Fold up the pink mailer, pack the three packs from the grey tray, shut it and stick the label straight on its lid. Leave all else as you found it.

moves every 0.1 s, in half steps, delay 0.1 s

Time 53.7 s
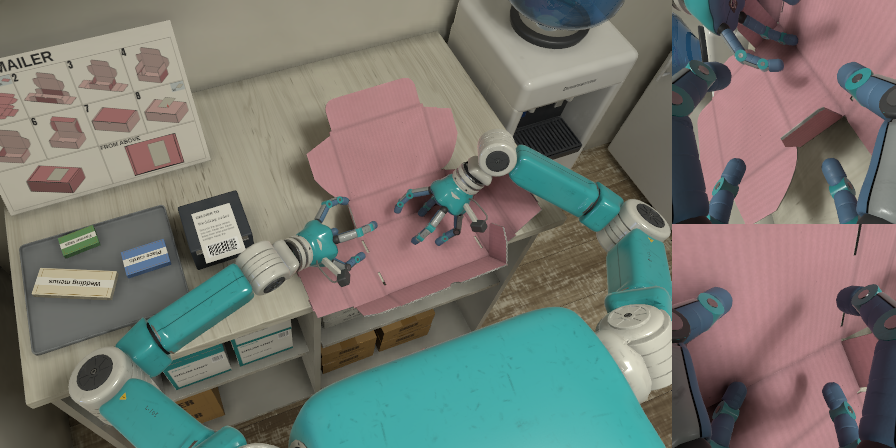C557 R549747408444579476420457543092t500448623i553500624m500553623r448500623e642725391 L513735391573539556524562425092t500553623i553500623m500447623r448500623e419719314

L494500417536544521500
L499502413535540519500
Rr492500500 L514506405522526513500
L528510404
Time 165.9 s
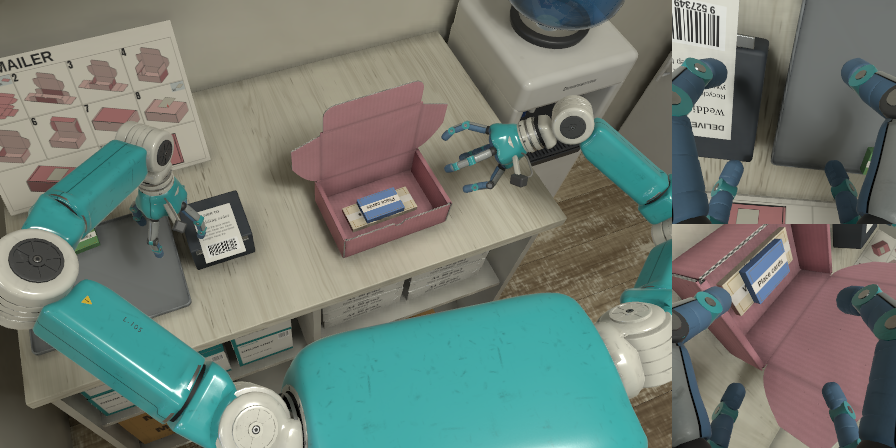C557 R564718425419559501460443572092t500447623i553500623m500553623r447500623e661715384 L424730391499600491479491403098t500556623i556500623m500444624r444500624e414656327

L365502489493494505500e484524491
L367504488493494505500e489526500
L379516486e491526504
L394528480498498501500
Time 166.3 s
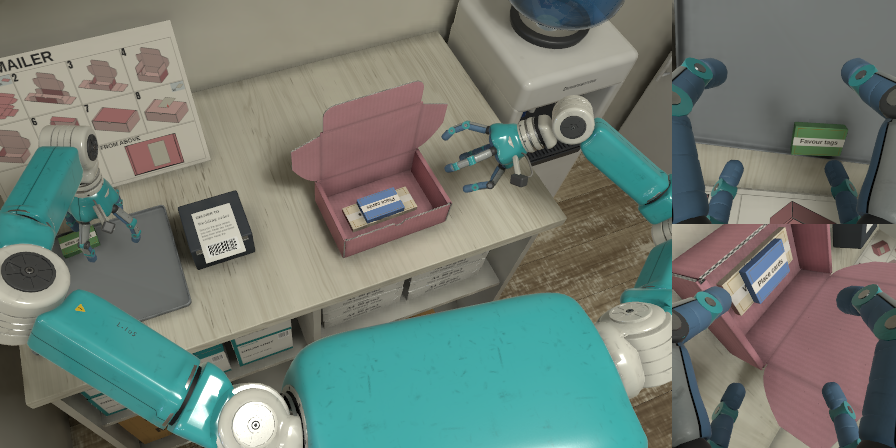C557 R564718425419559501460443572092t500447623i553500623m500553623r447500623e661715384 L395733389498599487483487402098t500556623i556500623m500444624r444500624e411662327

L404538478
L417540478
L450524487
hold
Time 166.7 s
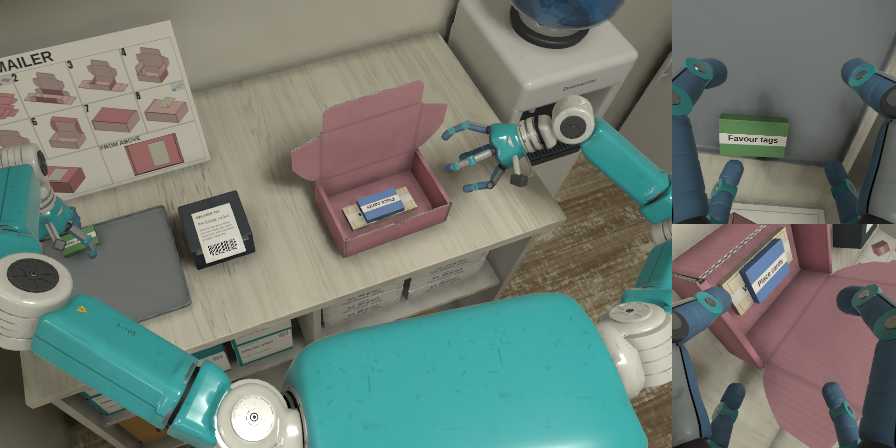C557 R564718425419559501460443572092t500447623i553500623m500553623r447500623e661714384 L378741384498599486483486402098t500556623i556500623m500444624r444500624e409669328

hold
L501496497
L499502498
L497518499
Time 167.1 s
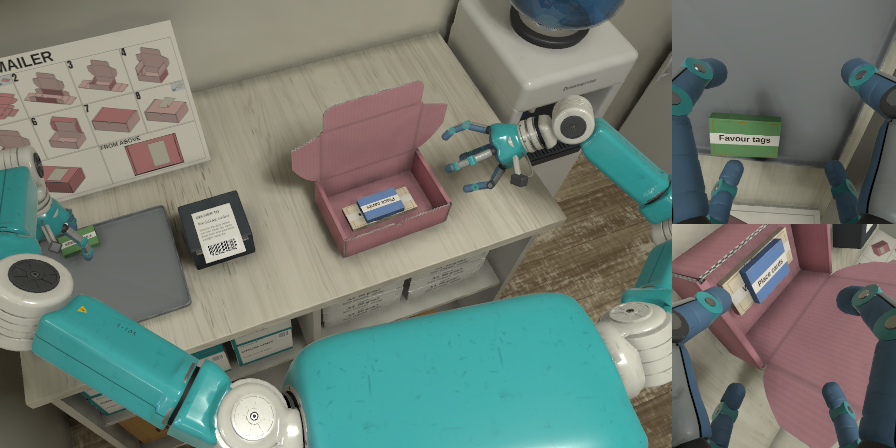C557 R564718425419559501460443572092t500447623i553500623m500553623r447500623e661714384 L378741384498599486483486402098t500556623i556500623m500444624r444500624e409669328

L497534499
L497534499
L500524500
L502518499
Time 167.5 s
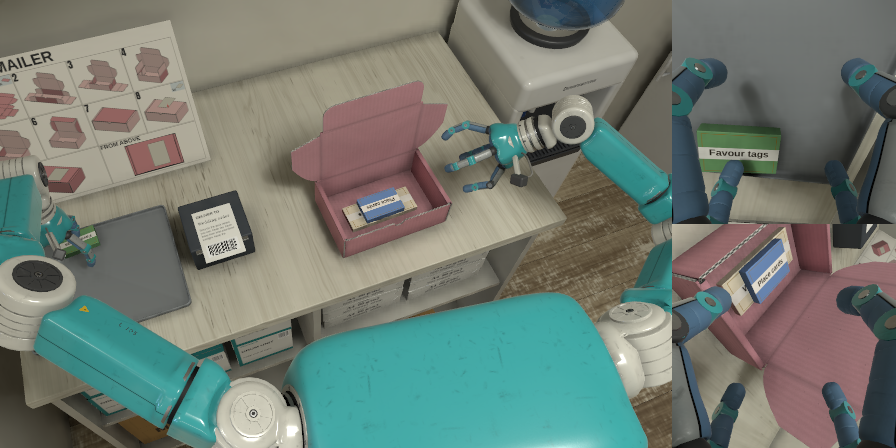C557 R564718425419559501460443572092t500447623i553500623m500553623r447500623e661714384 L377748385498599486483486402098t500556623i556500623m500444624r444500624e408672329

L501516497
L499510498
Lm500499500
hold
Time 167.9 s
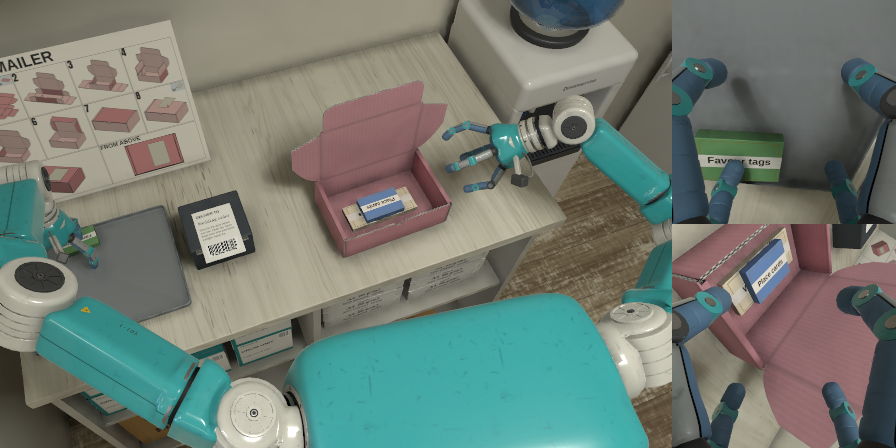C557 R565718425419559501460443571092t500447623i553500623m500553623r447500623e661714384 L377749385498599488483487402098t500556623i556500623m500445623r444500624e408673329

Lm500499500
L500504496
L505504485e500490496
L512504474m500499500
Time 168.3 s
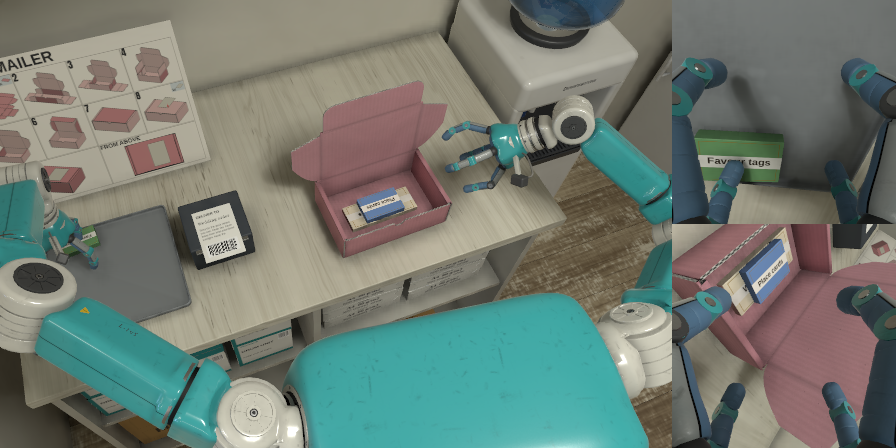C557 R564718425419559501460443572092t500447623i553500623m500553623r447500623e661715384 L378750384498599488483488402099t500556623i556500623m500443623r444500624e408672328

L515504467
L514502465
L515502467m500504501
L514500469m500505502
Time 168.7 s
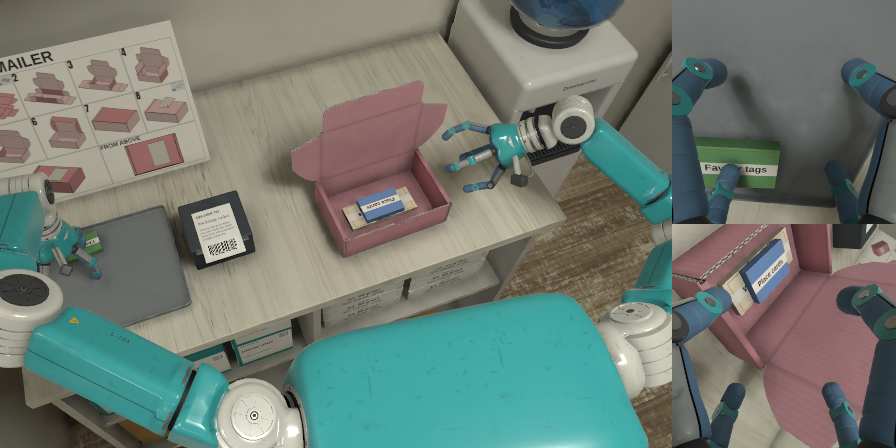C557 R564718425419559501460443572092t500447623i553500623m500553623r447500623e661714384 L381750378498599488483488402102t500556623i556500623m500440622r444500624e406669321

L509488478m500506502
L503476490m500506502
L504472511502504499500m500503501
L505478526506508500500m500500499
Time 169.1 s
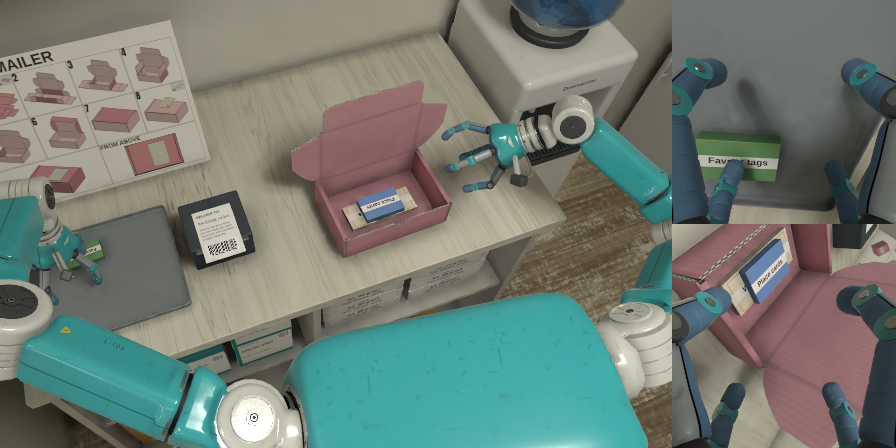C557 R564718425419559501460443572092t500447623i553500623m500553623r447500623e661714384 L382746376498599488482488402097t500556623i556500623m500446624r444500624e406667319

L503482531508510499500m500499499
L503484531509510496500
L505484530509508496500m500499500
L504482533508508499500
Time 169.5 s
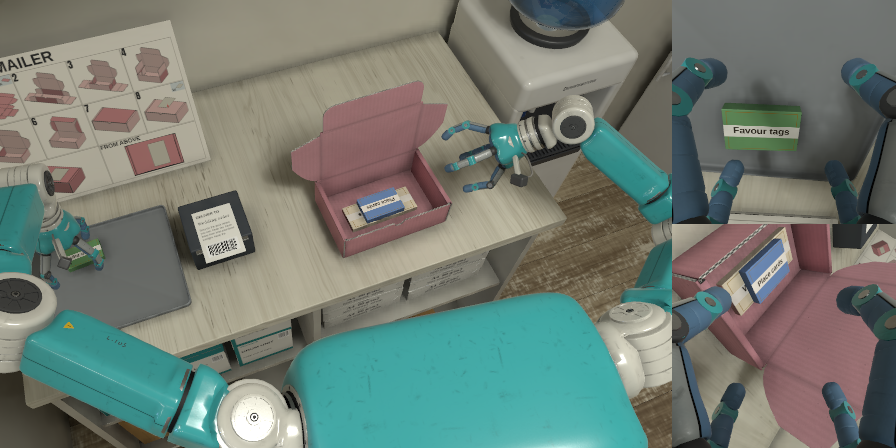C557 R564718425419559501460443572092t500447623i553500623m500553623r447500623e661714384 L383743384499600494475494403098t500556623i556500623m500445623r444500624e406668321

L504482533508508499500
L505484530509508496500e508496516
L502490516506506498500
hold
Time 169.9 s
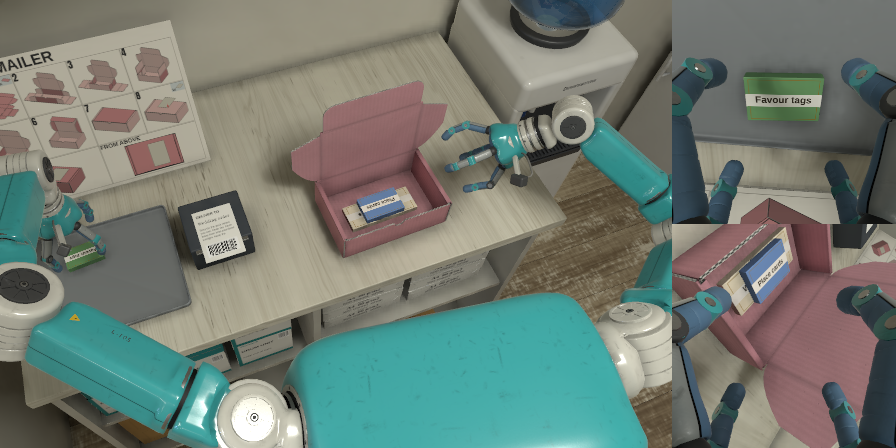C557 R564718425419559501460443572092t500447623i553500623m500553623r447500623e661715384 L384741390500600500470500405098t500556623i556500623m500444623r444500624e408667325

hold
hold
hold
L502530499t500496500i497500500m500504500r503500500
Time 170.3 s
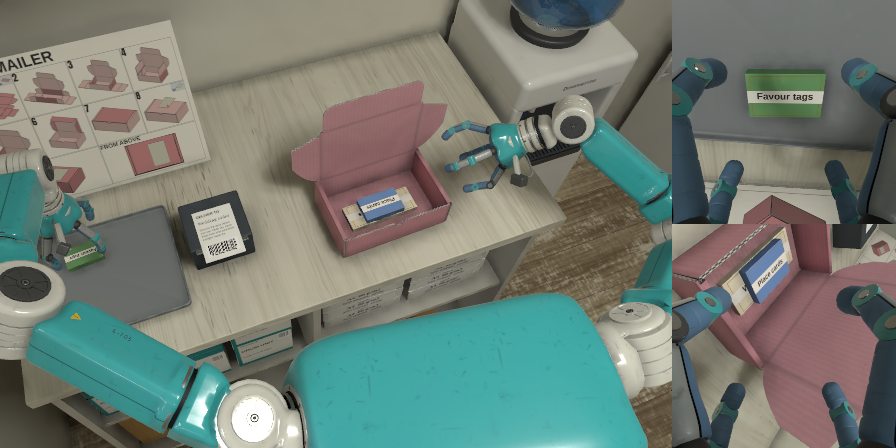C557 R564718425419559501460443572092t500447623i553500623m500553623r447500623e661715384 L384741390500600500470500405098t500556623i556500623m500444623r444500624e408667325

L502558499t500495500i496500500m500505500r504500500
L502554499i496500500
L500534500t500501500i499500500m500501500r501500500
L501524497t500497500i493500500m500507500r507500500
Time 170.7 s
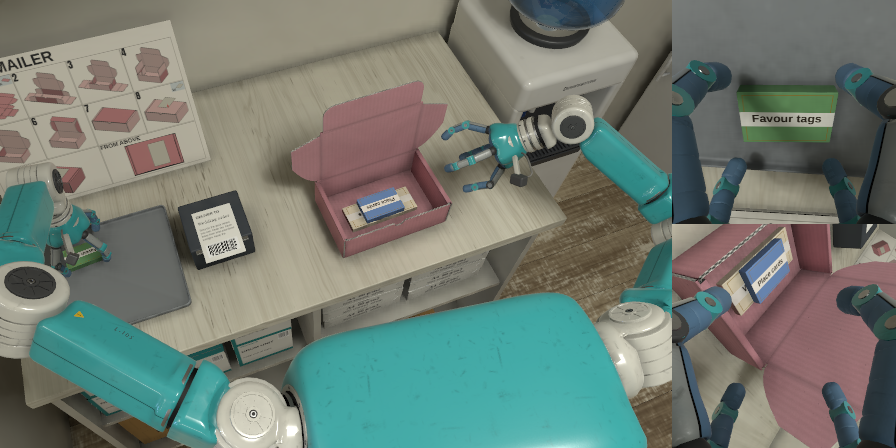C557 R564718425419559501460443572092t500447623i553500623m500553623r447500623e661715384 L384751390500600499470500405090t500552623i552500623m500449623r447500623e407672327

L499520498t500499500i499500500m500501500r502500500
L499512498t500497500i494500500m500507500r506500500
Lt500500499i502500500m500498500r499500500
Lt500500499
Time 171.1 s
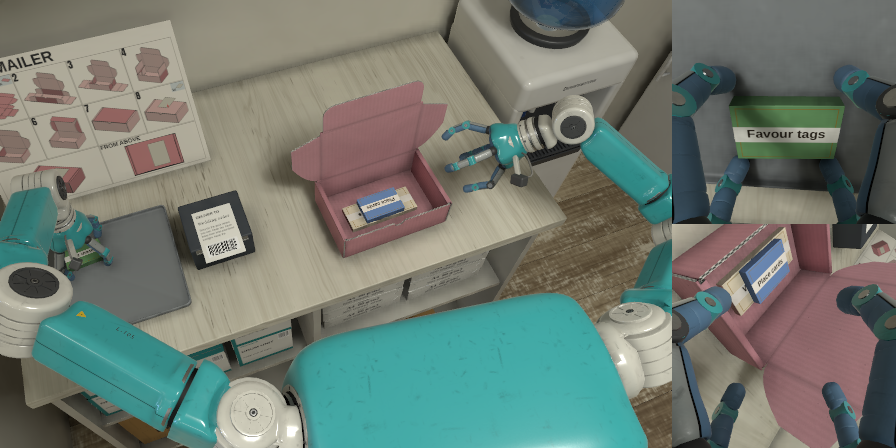C557 R565718425419559501460443572092t500447623i553500623m500553623r447500623e661715384 L384754390500600500470500405083t500550623i549500623m500453623r451500623e407673327

Lt500501500m500496500r498500500
Lt500496501i496500500m500505500r503500500
L502498499t500488501i488500500m500512500r511500500
L502496499t500488500
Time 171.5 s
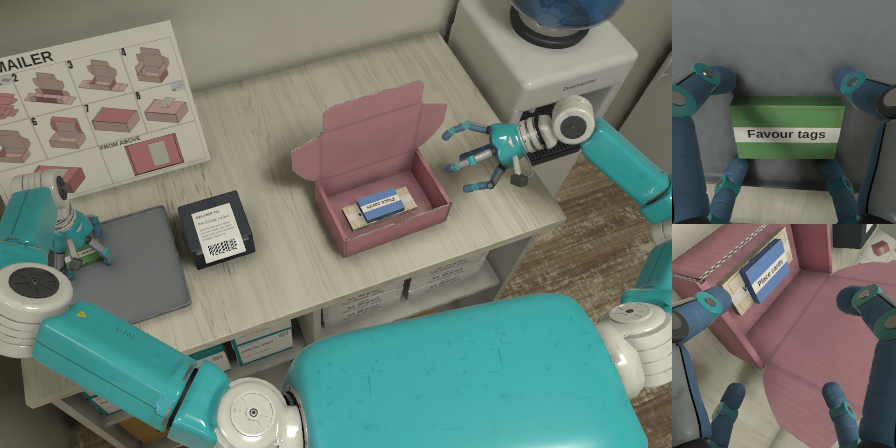C557 R564718425419559501460443572092t500447623i553500623m500553623r447500623e661715384 L384754390500600500470500405078t500546624i547500623m500455623r453500623e407673327

Lt500489500i488500500m500512500r512500500
Lt500489500i489500500m500511500r512500500
Lt500496499i493500499m500507499r507500499
Lt500491497i485500496m500515496r514500496
L499498498t500487495i479500493m500521493r521500493
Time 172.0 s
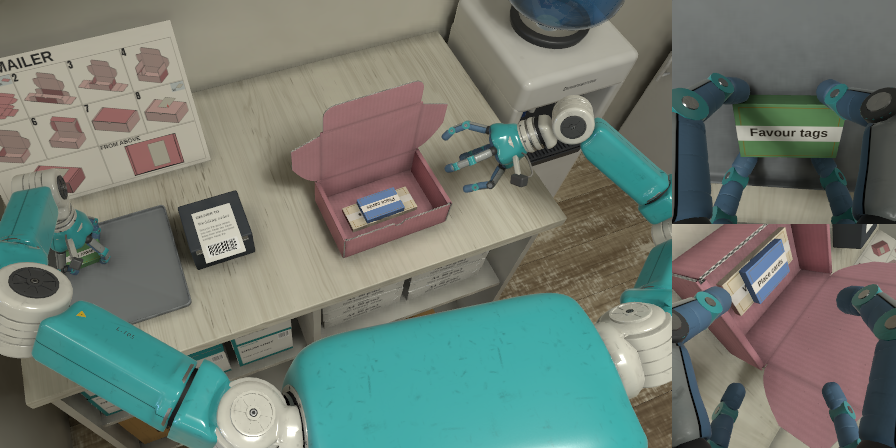C557 R564718425419559501460443572092t500447623i553500623m500553623r447500623e661715384 L384754390500600500470500405062t500538623i538500623m500463624r462500623e407673327

Li480500494r520500494
Lr519500495
L499492498r518500495
L499468498
L504440499
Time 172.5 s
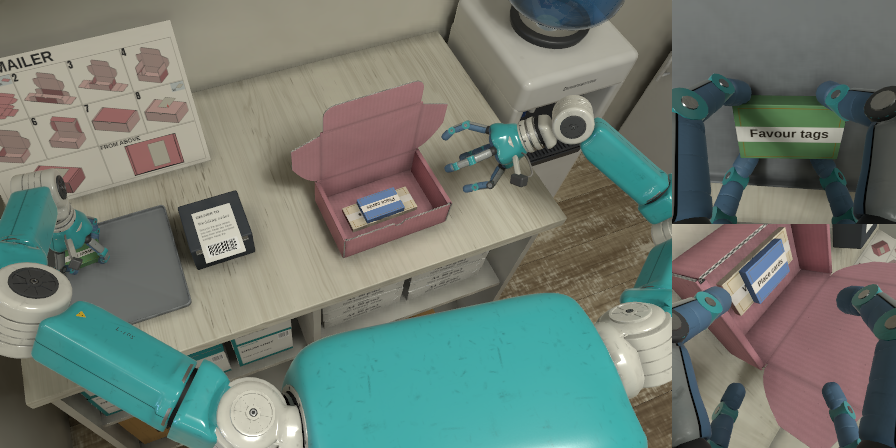C557 R564718425419559501460443572092t500447623i553500623m500553623r447500623e661715384 L384752390500600500470500405061t500537623i538500623m500463623r462500623e407672326

L518418502e507458485
L533410503
L560420505
L583442505
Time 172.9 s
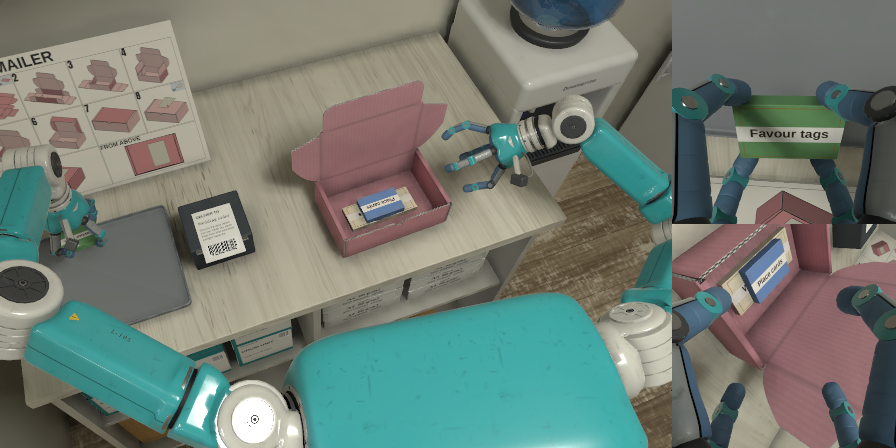C557 R564718425419559501460443572092t500447623i553500623m500553623r447500623e661714384 L391735391500600500470500405061t500537623i538500623m500463623r462500623e408664323

L607466505500502500500
L624484505e513472501
L630492505e518472515
L632494506500502500500e522476524
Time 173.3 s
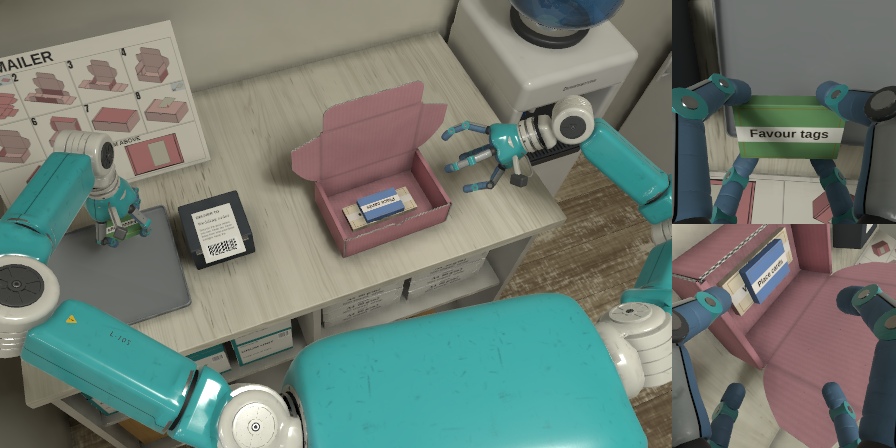C557 R564718425419559501460443572092t500447623i553500623m500553623r447500623e661715384 L417730393500600500469500405061t500537623i538500623m500463623r462500623e411658323

L632496504e525478531
L632496504e530480540
L632494504501502497500e537478546
L632494504e545478551
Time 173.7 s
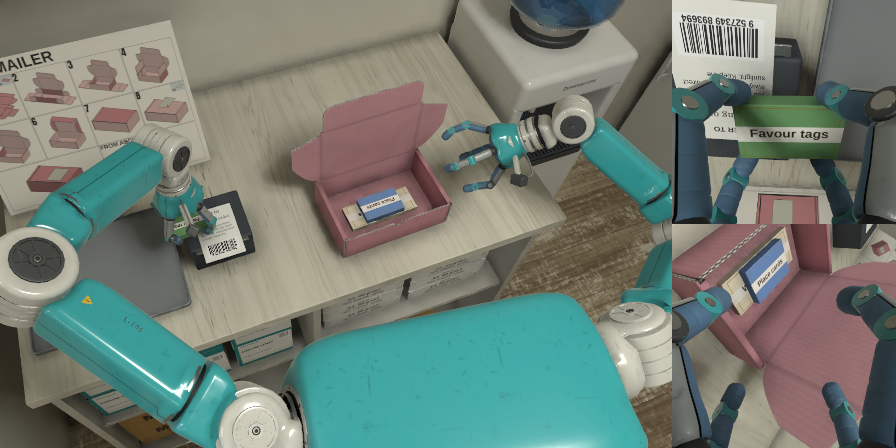C557 R564718425419559501460443572092t500447623i553500623m500553623r447500623e661714384 L445730394499600500467500405061t500537623i538500623m500463623r462500623e418653331

L632494504499502498500e553480557
L632494504e561482560
L626496512e571486563
L622498523499502498500e578492565
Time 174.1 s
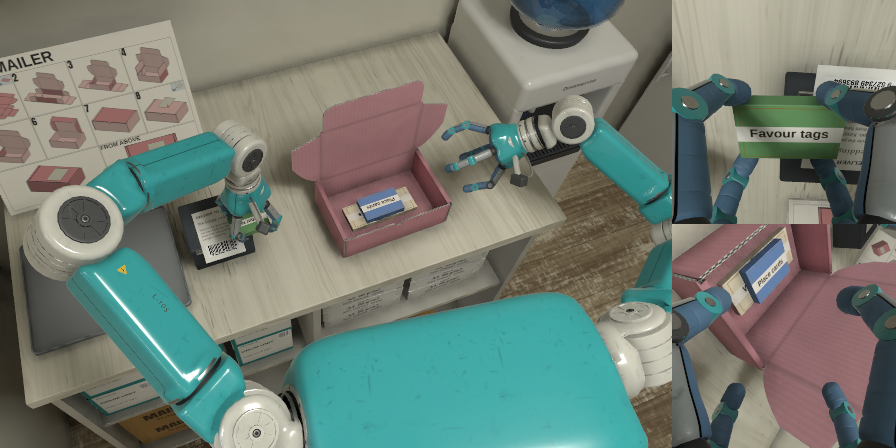C557 R564718425419559501460443572092t500447623i553500623m500553623r447500623e661714384 L474729397500600500467500406061t500537623i538500623m500463623r462500623e431648345

L616502536e582502565
L612504543502504499500e586512564
L609506547e588520559
L609504547e592524553
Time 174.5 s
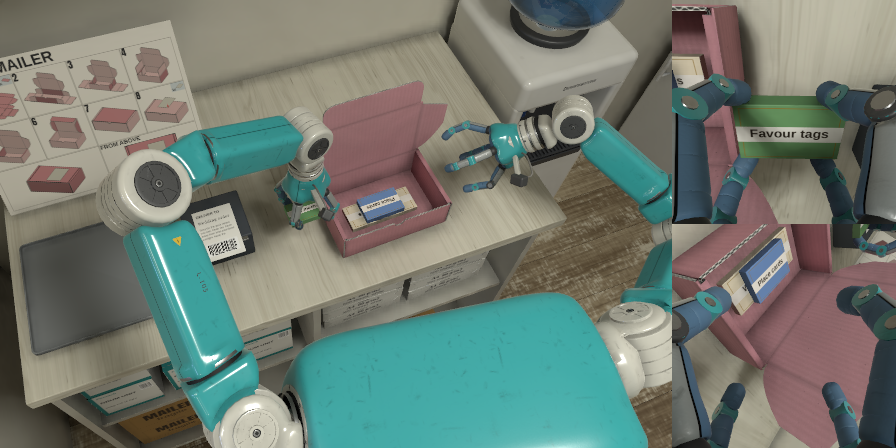C557 R564718425419559501460443572092t500447623i553500623m500553623r447500623e661715384 L498731406500600500465500406061t500537623i538500623m500463623r462500623e450650359

L609504547499502498500e597530547
L607506547e601536541
L608506549502502499500e607544535
L600504546e603546525
